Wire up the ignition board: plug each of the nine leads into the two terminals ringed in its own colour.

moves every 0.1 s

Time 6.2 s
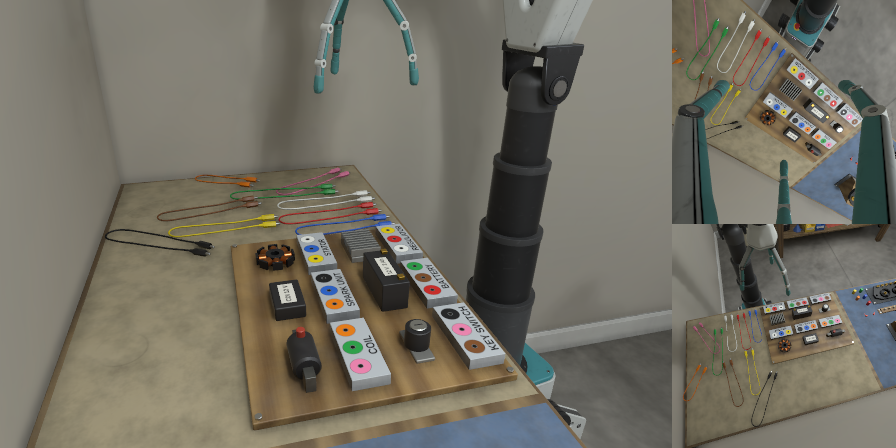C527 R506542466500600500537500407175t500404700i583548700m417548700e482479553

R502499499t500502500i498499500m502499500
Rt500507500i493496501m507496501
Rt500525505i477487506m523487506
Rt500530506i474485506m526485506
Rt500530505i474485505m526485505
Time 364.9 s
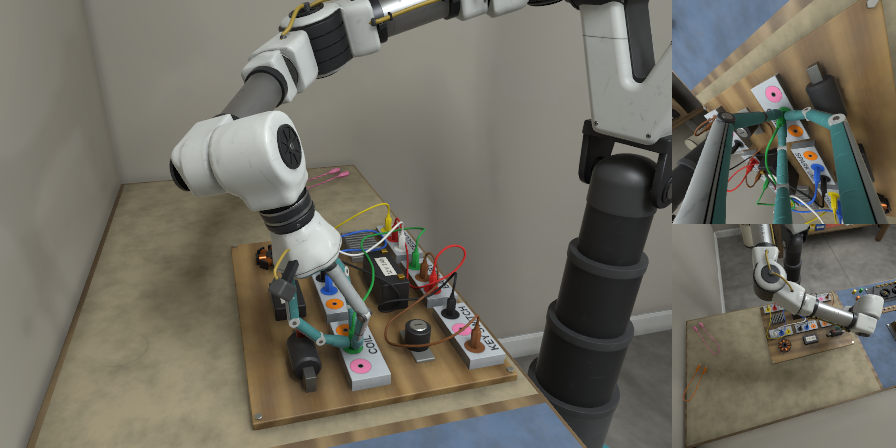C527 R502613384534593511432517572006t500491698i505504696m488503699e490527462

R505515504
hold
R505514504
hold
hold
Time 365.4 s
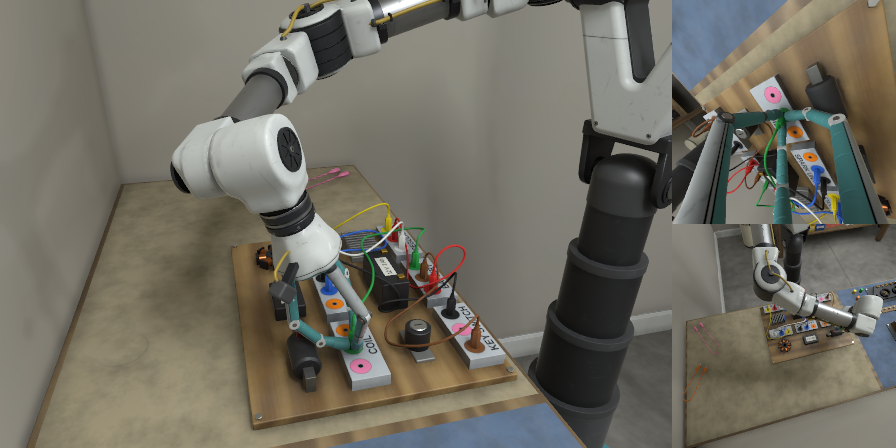C527 R502614384534593510432517572006t500491698i505504696m488503699e491527462

R504504503
R503497502
R503496501
hold
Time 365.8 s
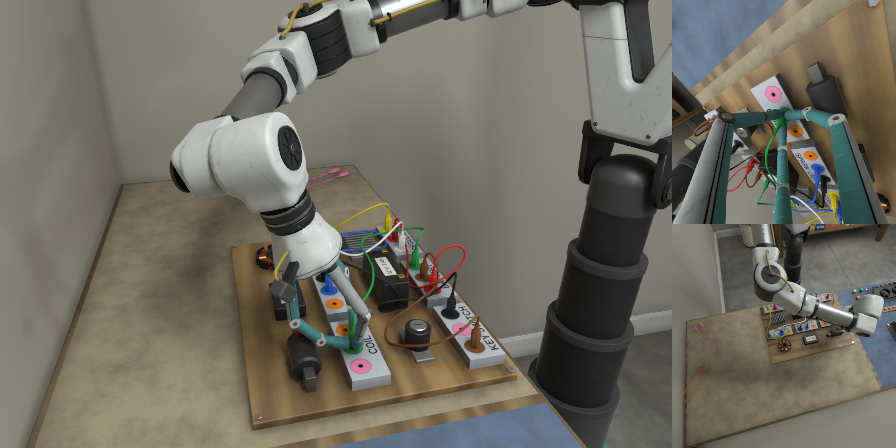C527 R502614384534593511432516572006t500491698i505505697m489504699e490527462

hold
hold
Rt500495499i504503499m495503499
Rt500496499
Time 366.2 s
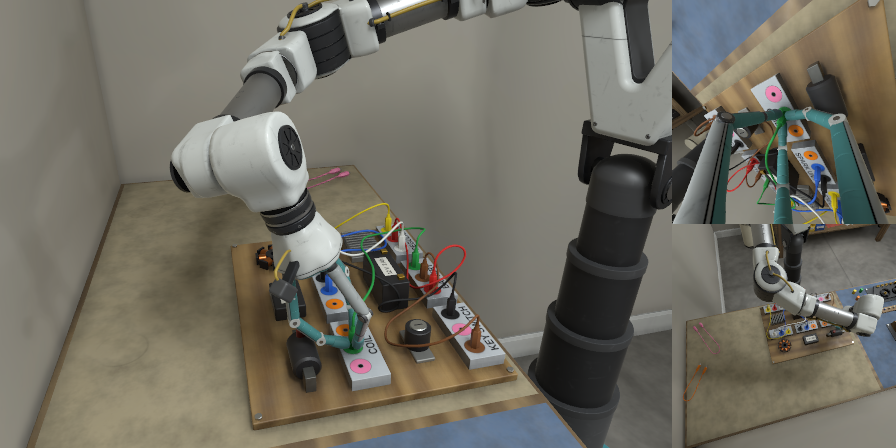C527 R502613384534593511432516572009t500489697i507506697m487505699e490527462

hold
Rt500493500i505503499m493504500
Rt500493501i507503501m495503501
Rt500493502i506502502m497503501
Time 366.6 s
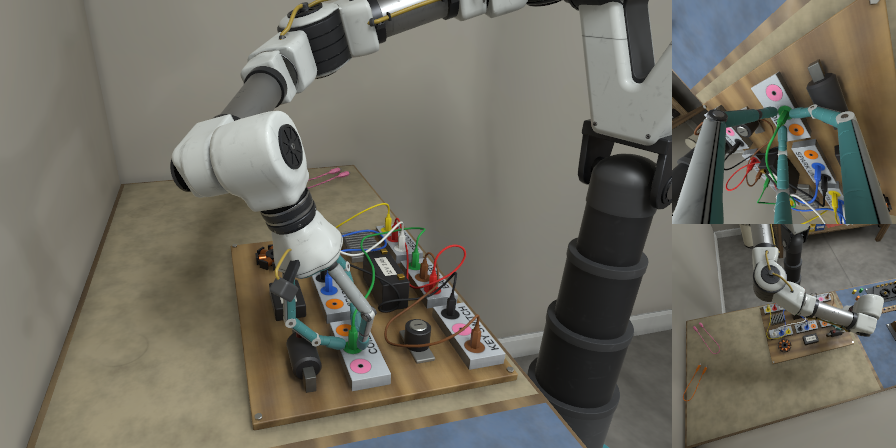C527 R502613384534593511432516572025t500481698i514509697m480509699e490527462

Ri502500502m500502501
Ri500499502
Rt500499501
hold
Ri501500501
Ri502500502
hold
Ri503499502
R502494500i504500501
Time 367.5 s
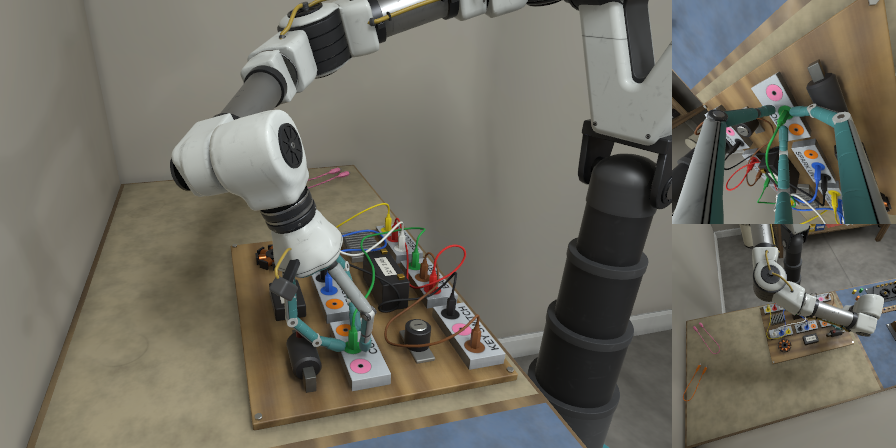C527 R502613384534593511432516572028t500478700i514509700m481510699e490527462

R502484500i505500501
R502469500499500502500i504501500
R502453501498500505500i499500499
R503441506497503508500i497500499m500501500
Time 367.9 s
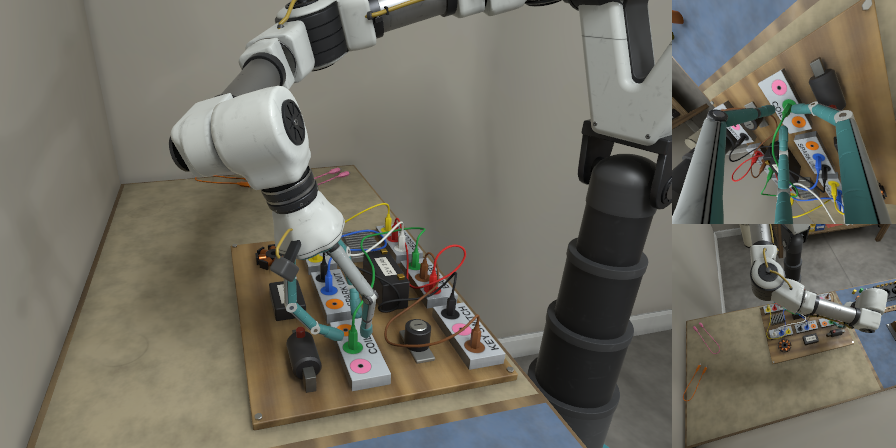C527 R502605384532594510432515572030t500478700i518509700m481510699e489523464

R504435514497508510500e490461532
R504439528497513512500e493464547
R505450545497517514500e497467562
R505465559497520515500
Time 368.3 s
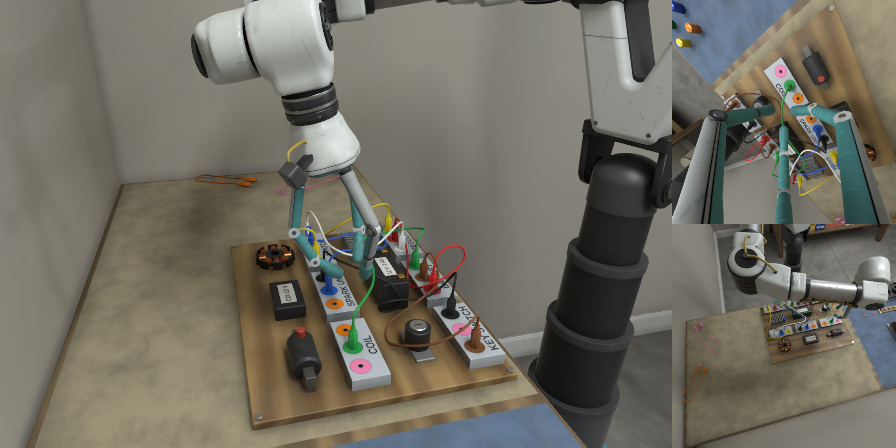C527 R502586391520598503439510579029t500478700i516509700m481511699e486511478

R506480568498522516500
R506491571499524516500
R506496572500525516500
R507498572501527515500
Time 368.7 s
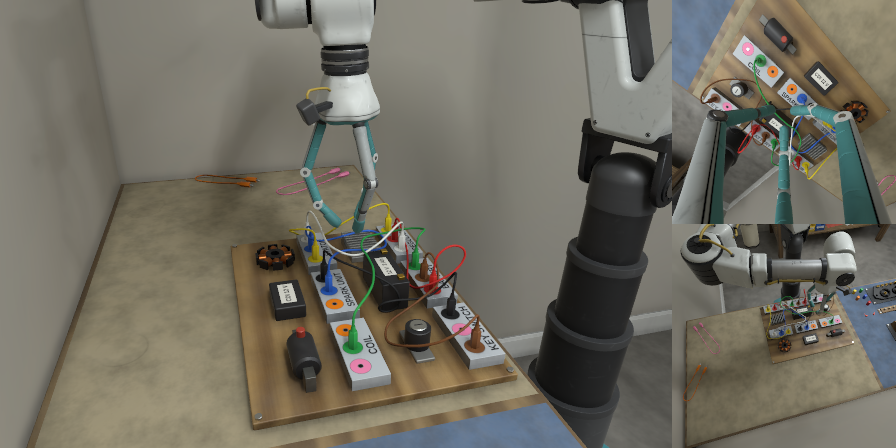C527 R502581414502600498461502592029t500478700i516509700m481511699e490505503

R506498571503528513500
R505499571503530511500
R504499570504531508500
R504499571503532505500
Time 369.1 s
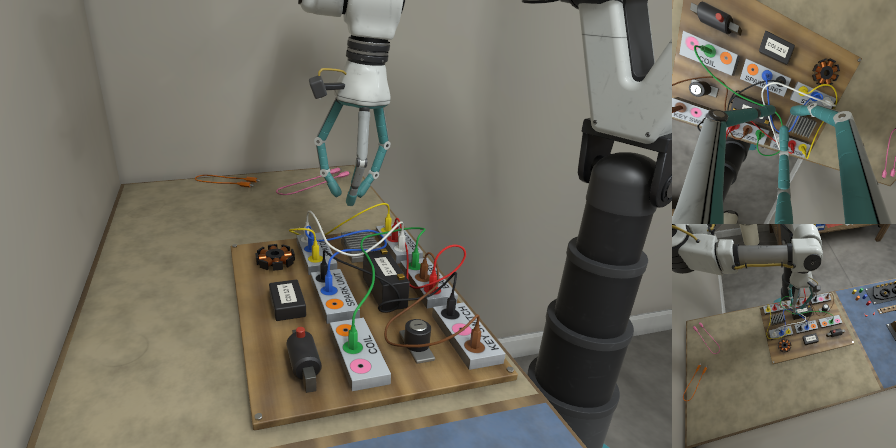C527 R503581435489599501489498599029t500478700i516509700m481511699e500503523

R503498571503532503500
R502498571502533501500
R502498571501533501500
R502499571501533500500
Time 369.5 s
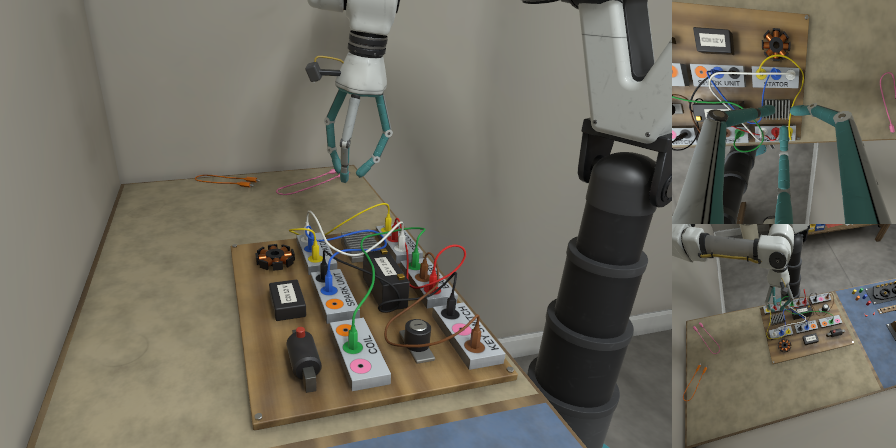C527 R503581462488599508530496595029t500478700i516509700m481511699e516501543

R502499571501533500500
R502499571501534500500
R501498572501534500500
R502498572500533500500e577493536
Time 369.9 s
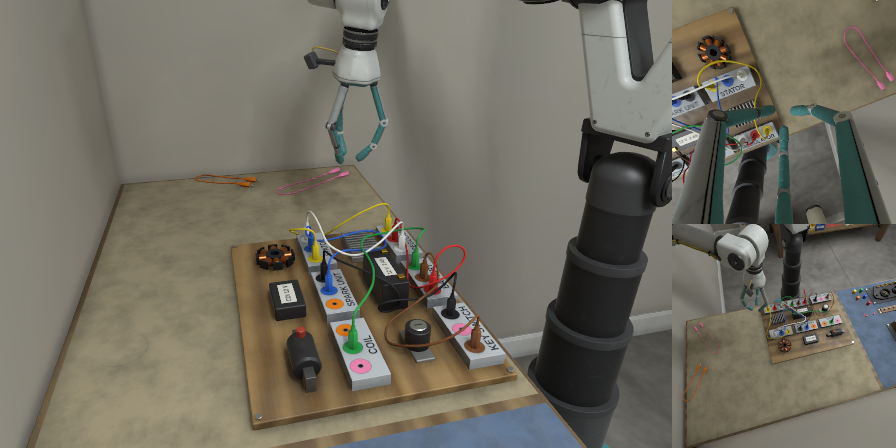C527 R503581486492599513564495577029t500478700i516509700m481511699e538496559

R502498572500532501500e574495528
R502498571500532501500e572498523
R501498572501531500500e564495517
R501499572501530500500e557495511
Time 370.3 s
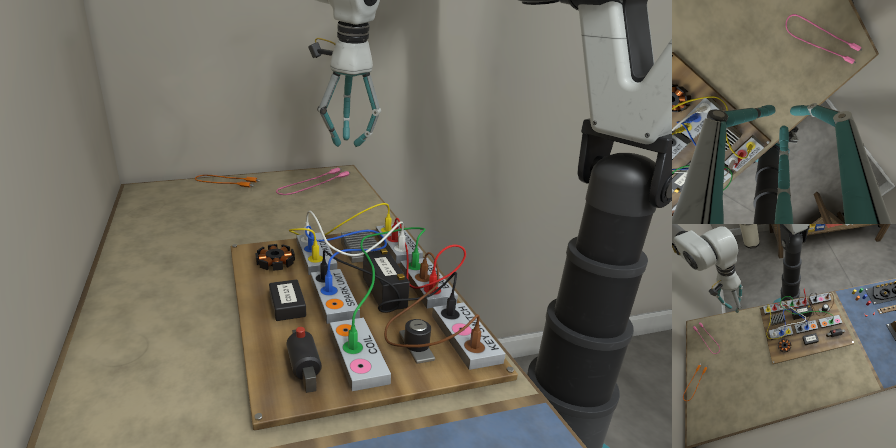C527 R504581510497599515587496549029t500478700i516509700m481511699e561495567

R501499572501529500500e552495508
R501499572501528500500e548496506
R501499572501527501500e541497503
R501503571501525500500e534498502
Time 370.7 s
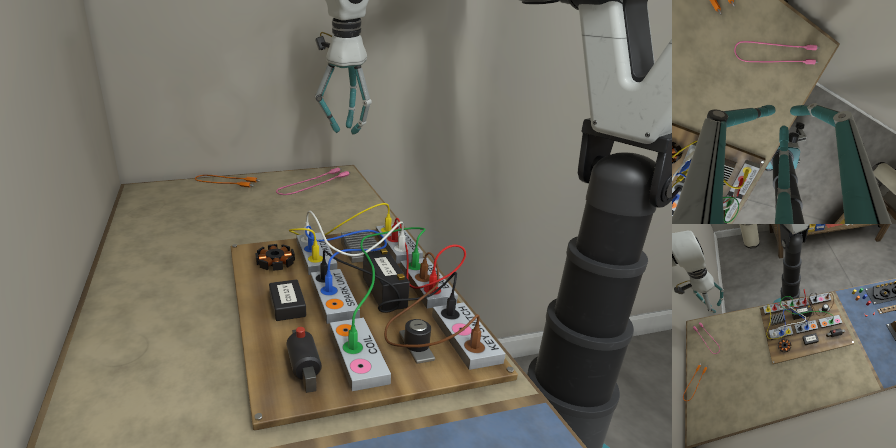C527 R504581534502599515598495519029t500478700i516509700m481511699e577493570

R501511570501523500500e526500501
R501523564500521500500e514503500
R500536556501519500500e507507501
R501545544501515501500e496510500
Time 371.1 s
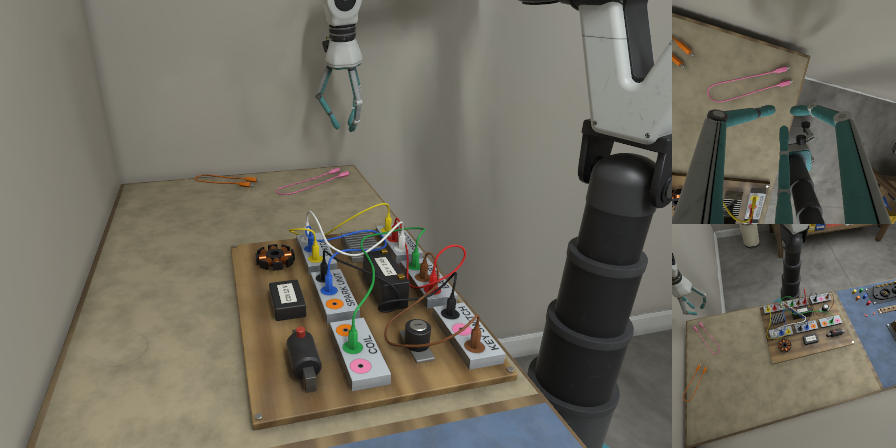C527 R505587556506599514600495493029t500478700i516509700m481511699e584494570

R500549532501509501500e492512501
R501547522501505501500e488513500
R501541515
R501535510
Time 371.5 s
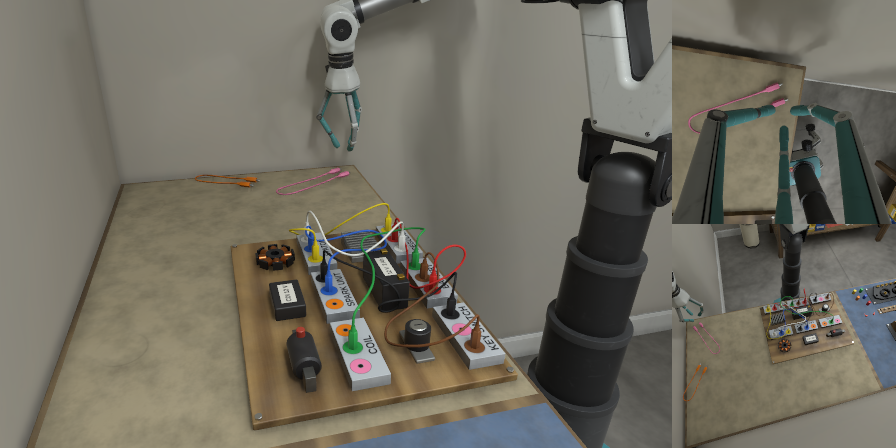C527 R505603565507599514599495485029t500478700i516509700m481511699e582497570

R500526507
R500517504
hold
R501503500
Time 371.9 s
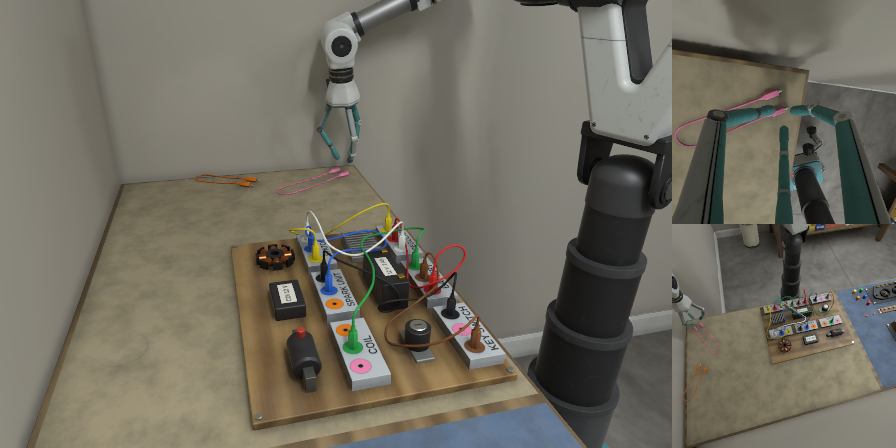C527 R505611568506599514599496485029t500478700i516509700m481511699e580498570

hold
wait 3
R500498498
R499498497
hold
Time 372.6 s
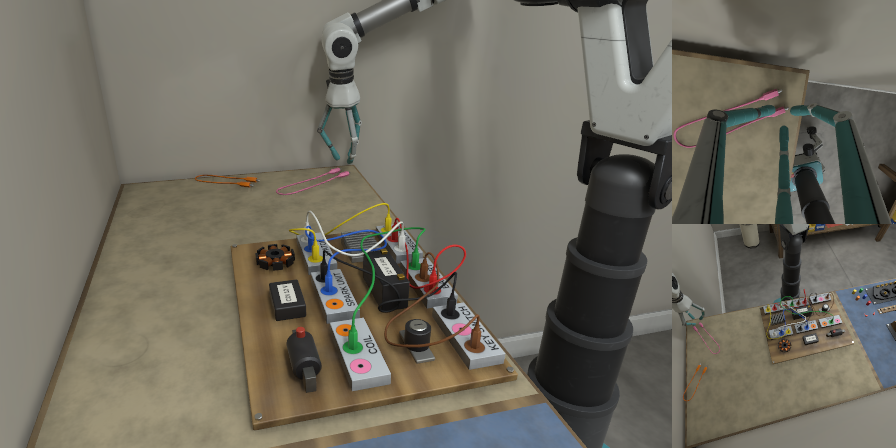C527 R505611568506599514599496485029t500478700i516509700m481511699e580498570

hold
hold
hold
R498505496499505499500e490508500
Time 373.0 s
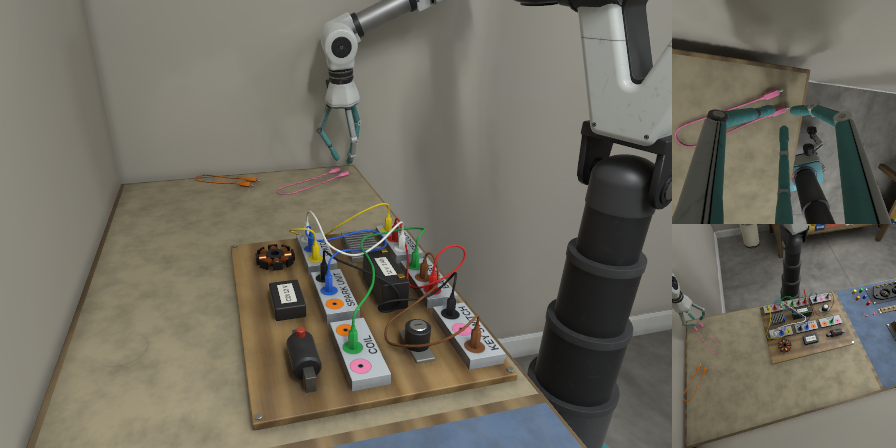C527 R505611567506599514599496484029t500478700i516509700m481511699e580498570

R496511494498509498500
R494517493498512497500
R495519494498512497500
R496518496499509498500
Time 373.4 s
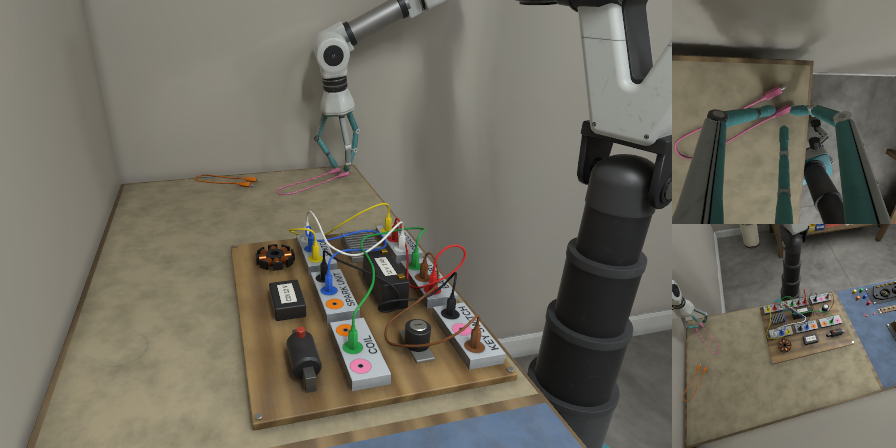C527 R503617565511599511596492472029t500478700i516509700m481511699e574501569

R499514497
R500510498
R501506499e496508499
R502504500e500506500
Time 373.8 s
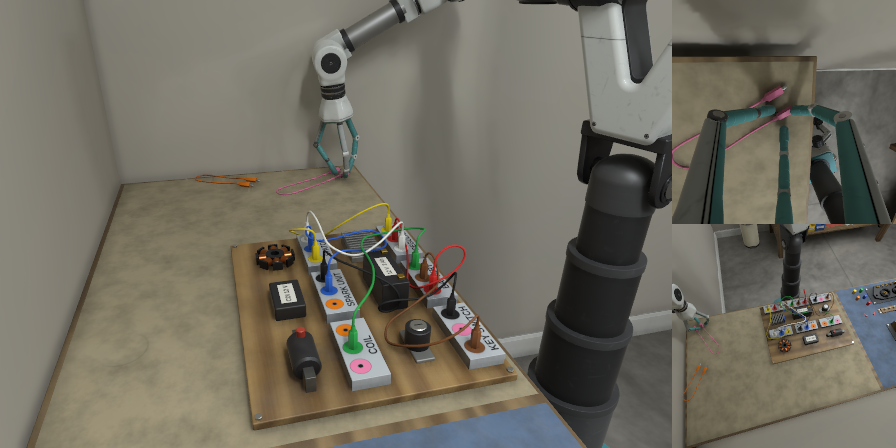C527 R503620565512599510595492470029t500478700i516509699m481511699e571502569

R503503501i499500500
R504504502
R504504502
hold
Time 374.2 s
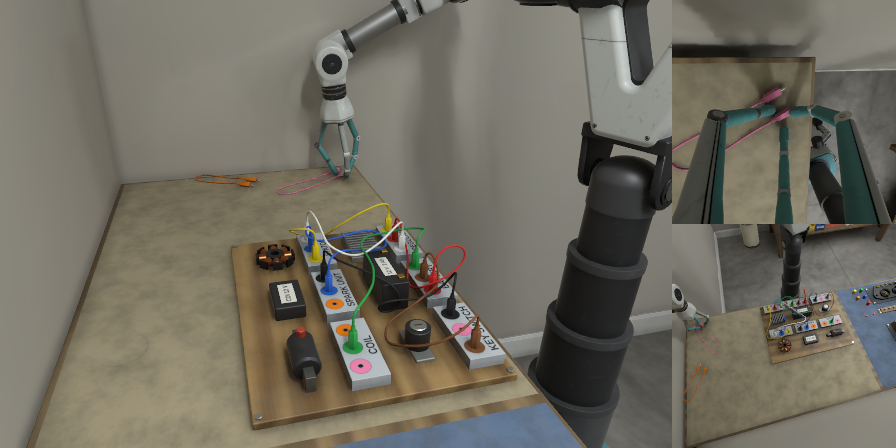C527 R503621566512599510595492470027t500478700i514507698m481511699e572503569

hold
hold
hold
Ri500500501
